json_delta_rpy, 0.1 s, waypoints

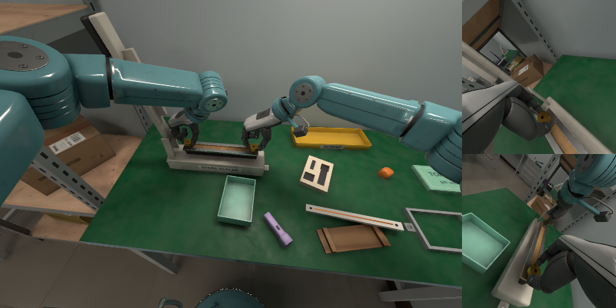R 550 -50 110, 0 -1 -100, 24 97 -1, 10, tips 16 29 124, 16 65 125, 7 44 64. L 561 167 110, 0 -1 -100, -23 -97 1, 10, tips 15 -29 124, 15 -64 125, 7 -43 64. Base. Camera 157 4 512, 66 3 -75, 5 -100 0

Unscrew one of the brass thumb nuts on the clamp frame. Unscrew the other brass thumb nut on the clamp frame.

{"right": {"position": {"x": 0.2, "y": 0.2, "z": -0.4}, "rotation": {"roll": 0.0, "pitch": 0.0, "yaw": 24.0}, "grip": 0.00, "thumb": {"thumb_x": 1.2, "thumb_y": 19.1, "thumb_z": -6.0}, "index": {"index_x": 2.3, "index_y": -17.3, "index_z": -6.0}, "middle": {"middle_x": 0.0, "middle_y": 1.0, "middle_z": -1.7}}, "left": {"position": {"x": 0.0, "y": 0.1, "z": 0.0}, "rotation": {"roll": 0.5, "pitch": -0.1, "yaw": 23.5}, "grip": 0.00, "thumb": {"thumb_x": 2.0, "thumb_y": -18.9, "thumb_z": -6.0}, "index": {"index_x": 3.2, "index_y": 19.6, "index_z": -6.9}, "middle": {"middle_x": 0.0, "middle_y": -1.0, "middle_z": -1.7}}, "base": {"forward": 0.3, "left": 0.2, "turn_left": 0.0}}
